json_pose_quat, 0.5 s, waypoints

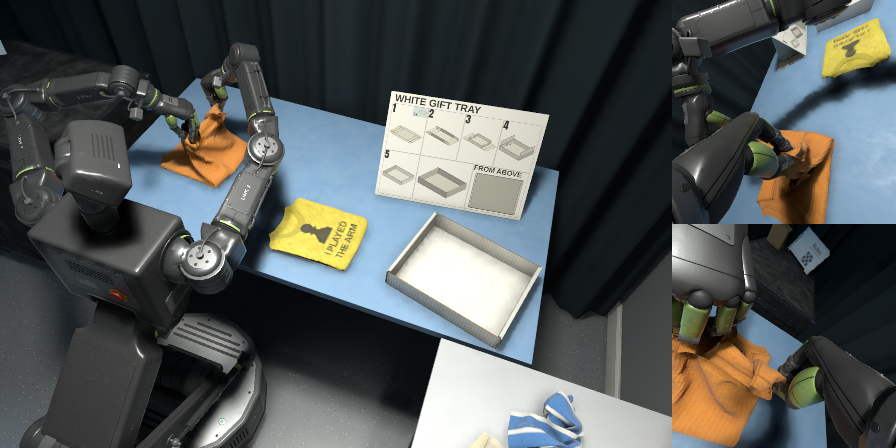R 574 66 955, 0 5 -100, 10 99 5, 0, tips 16 35 124, 22 50 125, 4 45 125, -12 47 121, -27 49 109. L 423 73 954, 3 -4 -100, -58 81 -5, 0, tips 16 -40 125, 22 -52 126, 9 -53 126, -13 -48 121, -27 -49 109. Base. Camera -430 -689 1892, 59 22 -78, 36 -93 1
{"right": {"position": [0.574, 0.066, 0.955], "rotation": [0.002, -0.049, -0.999, -0.023], "gripper": 0.000, "thumb": [0.016, 0.035, 0.124], "index": [0.022, 0.050, 0.125], "middle": [0.004, 0.045, 0.125], "ring": [-0.012, 0.047, 0.121], "little": [-0.027, 0.049, 0.109]}, "left": {"position": [0.423, 0.073, 0.954], "rotation": [0.010, -0.308, 0.951, -0.023], "gripper": 0.000, "thumb": [0.016, -0.040, 0.125], "index": [0.022, -0.052, 0.126], "middle": [0.009, -0.053, 0.126], "ring": [-0.013, -0.048, 0.121], "little": [-0.027, -0.049, 0.109]}, "base": [0.000, 0.000, 0.000]}

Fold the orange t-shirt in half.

{"right": {"position": [0.574, 0.103, 0.918], "rotation": [-0.001, -0.058, -0.997, -0.043], "thumb": [0.020, 0.069, 0.107], "index": [0.018, 0.028, 0.115], "middle": [0.005, 0.037, 0.120]}, "left": {"position": [0.422, 0.110, 0.918], "rotation": [0.018, -0.328, 0.943, -0.043], "thumb": [0.020, -0.078, 0.104], "index": [0.019, -0.031, 0.116], "middle": [0.005, -0.040, 0.119], "ring": [-0.013, -0.047, 0.121]}}
